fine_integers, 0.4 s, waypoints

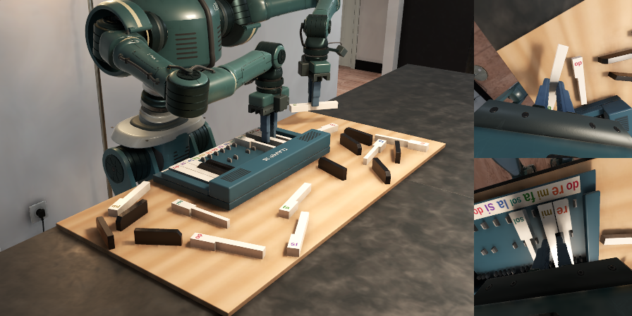R 339 6 54, 1 0 -100, 1 100 0, 15. L 329 236 89, -1 1 -100, 78 -63 -1, 15. Base. Camera 1138 -1120 587, -57 72 -40, 78 62 -1
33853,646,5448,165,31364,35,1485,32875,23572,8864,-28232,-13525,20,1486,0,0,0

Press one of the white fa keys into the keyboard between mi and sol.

33854,649,5347,160,31423,17,0,32975,23576,11021,-28298,-13385,123,0,-19,18,1
